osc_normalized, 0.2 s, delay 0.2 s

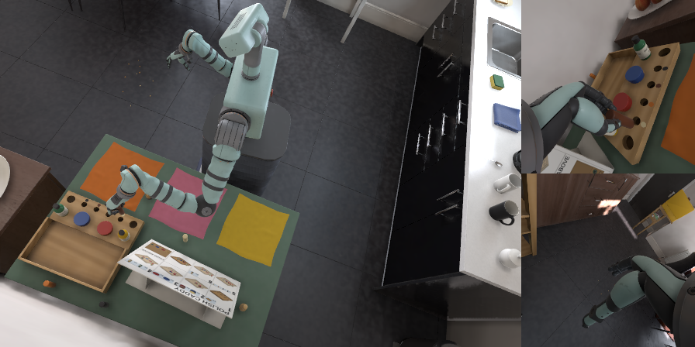R 379 -252 921, -16 0 -99, 99 0 -16, 81, tips 13 -10 103, 18 89 104, 3 90 105. L 391 521 951, -1 0 -100, -59 -81 0, 13, tips 12 -24 104, 18 -50 105, 3 -49 105. Base. Camera 4 854 2214, -9 -44 -89, -97 -17 19

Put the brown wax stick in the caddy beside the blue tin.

[0.000, 0.000, 0.000, 0.000, 0.000, 0.000, -1.00, 0.000, 0.000, 0.000, 0.000, 0.000, 0.000, 0.000, 0.000, 0.000, 0.254, -0.004, -0.036, -0.006, -0.010, -0.070, 1.00, 0.000, 0.000, 0.000, 0.000, 0.000, 0.000, 0.000, 0.000, 0.000, 0.000, 0.000, 0.000]
